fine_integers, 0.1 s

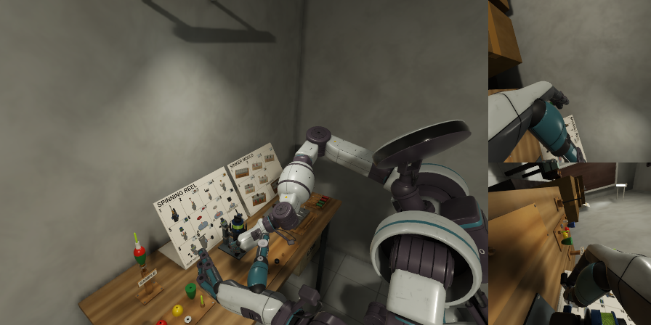R 679 254 80, 73 -1 -68, 13 98 13, 0, tips 19 45 154, 25 64 155, 9 56 78. L 450 530 409, 68 -72 12, -72 -65 24, 119, tips 21 14 152, 30 -130 154, 6 -130 154. Base. Camera 170 866 817, 54 -73 -41, -81 -58 -3
67909,25372,7988,2190,23152,814,0,1942,4503,15367,2505,6427,15484,859,5560,7830,45042,53031,40901,16264,-4747,16593,11900,2148,1358,15192,2990,-12971,15356,580,-13020,15446,0,0,0

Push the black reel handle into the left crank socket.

67873,25327,7945,2197,23153,814,0,2321,5483,15060,2510,6240,15324,858,5561,7940,45044,53073,40883,16264,-4745,16592,11900,2135,1349,15194,2995,-12955,15362,580,-13005,15449,1,17,4
